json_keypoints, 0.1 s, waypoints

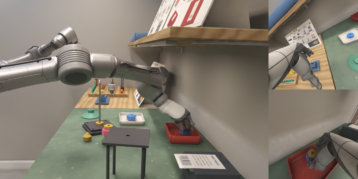R 899 -333 40, 51 14 -85, 26 -96 0, 27, tips 13 19 134, 17 76 135, 7 49 68, -11 47 60. L 604 250 215, 0 0 -100, -100 -1 0, 104, tips 9 10 133, 25 -112 135, 6 -113 135, -11 -113 131. Base. Camera 352 -1077 360, 38 91 -18, 93 -38 3
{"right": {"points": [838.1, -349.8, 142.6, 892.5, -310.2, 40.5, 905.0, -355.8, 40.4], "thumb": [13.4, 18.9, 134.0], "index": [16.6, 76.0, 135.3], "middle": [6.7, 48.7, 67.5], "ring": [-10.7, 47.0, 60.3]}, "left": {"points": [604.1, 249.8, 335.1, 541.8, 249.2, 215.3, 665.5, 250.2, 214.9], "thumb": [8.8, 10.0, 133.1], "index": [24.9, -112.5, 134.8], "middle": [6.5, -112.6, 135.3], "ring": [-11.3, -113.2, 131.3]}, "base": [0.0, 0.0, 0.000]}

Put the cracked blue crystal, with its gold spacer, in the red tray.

{"right": {"points": [839.1, -349.7, 130.2, 895.0, -317.0, 27.9, 903.5, -347.9, 27.7], "thumb": [14.4, 33.0, 131.9], "index": [18.0, 62.1, 132.3], "middle": [6.7, 49.2, 67.9], "ring": [-10.7, 47.1, 60.3]}, "left": {"points": [603.5, 249.1, 335.5, 541.5, 249.2, 215.6, 665.2, 249.2, 215.5]}, "base": [0.2, -0.2, 0.000]}
